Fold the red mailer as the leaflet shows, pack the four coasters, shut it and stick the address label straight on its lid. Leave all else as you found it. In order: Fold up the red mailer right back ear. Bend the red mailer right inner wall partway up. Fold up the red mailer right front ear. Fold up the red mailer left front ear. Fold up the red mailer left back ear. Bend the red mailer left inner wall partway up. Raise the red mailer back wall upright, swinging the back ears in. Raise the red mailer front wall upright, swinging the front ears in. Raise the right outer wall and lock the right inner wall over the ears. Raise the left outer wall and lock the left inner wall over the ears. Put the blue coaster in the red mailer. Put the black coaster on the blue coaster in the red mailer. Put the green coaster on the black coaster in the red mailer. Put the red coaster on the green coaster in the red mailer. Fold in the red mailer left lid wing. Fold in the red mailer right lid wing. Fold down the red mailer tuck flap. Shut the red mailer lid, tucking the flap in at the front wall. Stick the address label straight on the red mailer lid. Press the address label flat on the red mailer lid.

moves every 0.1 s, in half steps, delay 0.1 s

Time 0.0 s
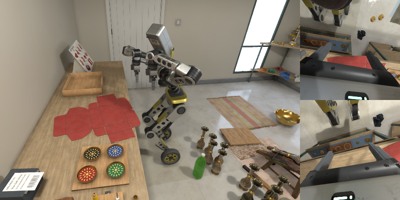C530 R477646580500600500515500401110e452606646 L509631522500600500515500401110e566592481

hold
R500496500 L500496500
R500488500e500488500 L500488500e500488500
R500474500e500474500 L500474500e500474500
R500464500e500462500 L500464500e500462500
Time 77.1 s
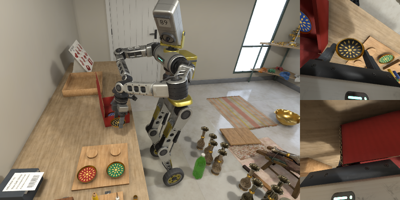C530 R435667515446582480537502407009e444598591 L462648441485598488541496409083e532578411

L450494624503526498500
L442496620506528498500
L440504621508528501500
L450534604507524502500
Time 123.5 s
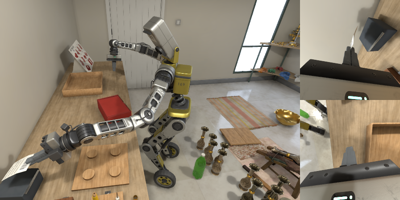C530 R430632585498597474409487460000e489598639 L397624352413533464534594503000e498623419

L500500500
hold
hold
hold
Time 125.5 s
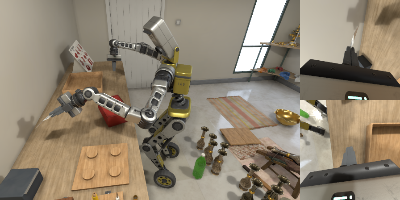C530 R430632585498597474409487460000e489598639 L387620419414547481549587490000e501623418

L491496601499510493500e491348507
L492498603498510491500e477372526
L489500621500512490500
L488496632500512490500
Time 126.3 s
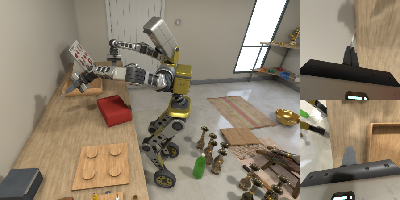C530 R430632585498597474409487460000e489598639 L383618472419558494558579480000e487574432

L496496633500514490500e450468575
L496496633500514490500e444496565
L496498633498512491500e438518560
L496498623498512491500e443516563
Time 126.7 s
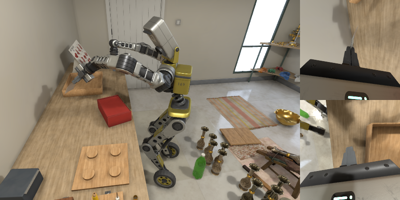C530 R430632585498597474409487460000e489598639 L382618502424565500562573473000e475567449

L497498602498510491500e456512558
L500496587498508494500e462520548
L498498575499508496500e459542535
L498500545e471538518
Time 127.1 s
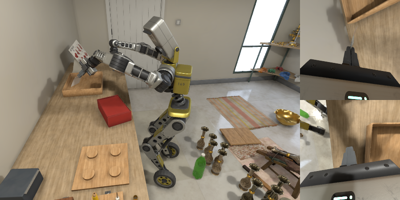C530 R430632585498597474409487460000e489598639 L382618524428569504564569467000e464570462

hold
L500498500
hold
hold
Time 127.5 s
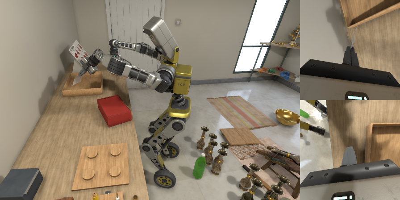C530 R430632585498597474409487460000e489598639 L382618528428569505564569466000e460575464

hold
B500500504
B500500514
B500500522
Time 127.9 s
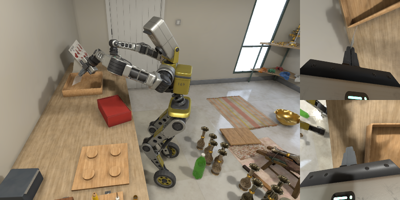C530 R430632584498597474410487459000e488598639 L382618526428569504564569467000e461575464

B500500519
B500500509
B500500502
B500500502
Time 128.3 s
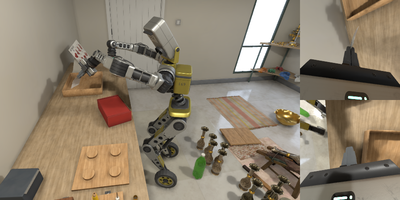C530 R428632579499597474412487455000e483598635 L383618519428569501566569470000e464575460

B500500504
B500500506
B500500508
B500500510
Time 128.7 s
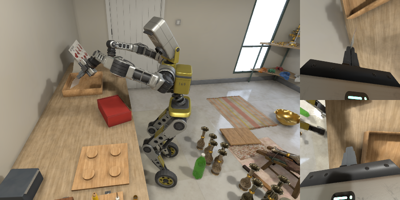C530 R427632577500597474412487454000e482598635 L383618517428569500566569471000e465575459

B500500511
B500500512
B500500513
B500500515
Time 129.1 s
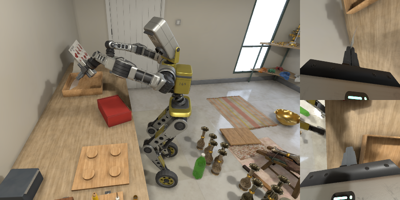C530 R426632573500597474414487451000e479598633 L384618511428569497567569473000e468575456

B500500516
B500500516
B500500516
B500500517
